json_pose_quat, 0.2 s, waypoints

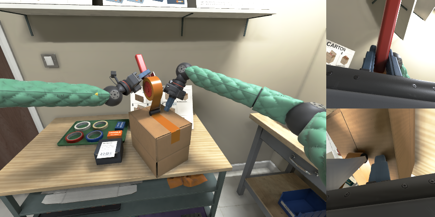R 849 -4 233, -29 42 -86, 48 -71 -51, 0. L 893 98 405, 71 -64 31, -67 -45 60, 22. Base. Camera 155 4 573, 90 1 -44, 2 -100 0
{"right": {"position": [0.849, -0.004, 0.233], "rotation": [0.251, -0.922, -0.283, 0.078], "gripper": 0.000}, "left": {"position": [0.893, 0.098, 0.405], "rotation": [0.525, 0.588, -0.017, 0.614], "gripper": 0.022}, "base": [0.000, 0.000, 0.000]}

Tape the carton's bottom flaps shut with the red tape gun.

{"right": {"position": [0.848, -0.005, 0.228], "rotation": [0.246, -0.924, -0.283, 0.079]}, "left": {"position": [0.984, 0.161, 0.372], "rotation": [0.562, 0.611, 0.077, 0.553], "gripper": 0.000}, "base": [0.000, 0.000, 0.001]}
